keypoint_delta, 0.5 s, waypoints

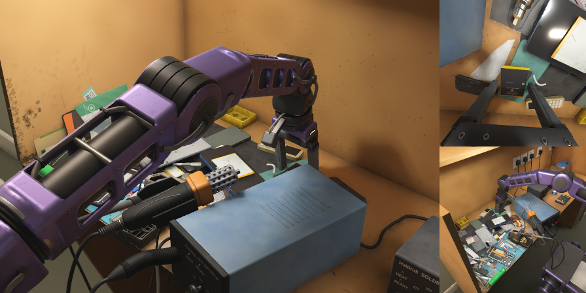R 163 688 974, 14 98 16, -73 -1 68, 67. Camera 1493, 0 54 84, 100 -1 0

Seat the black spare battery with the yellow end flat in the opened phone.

R500498500485501514515501486
